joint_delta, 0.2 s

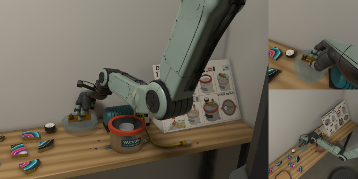R joints 4 15 73 12 -45 14, 713 29 71, 14 34 -93, 96 -29 4, 13, tips 19 40 148, 31 72 150, 9 73 149, -13 50 69. Torso joints 791. Camera -235 414 578, 77 -53 -36, -56 -83 3

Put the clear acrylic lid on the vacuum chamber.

R501498507501496500487t506536484i496481492m499484492r500501499
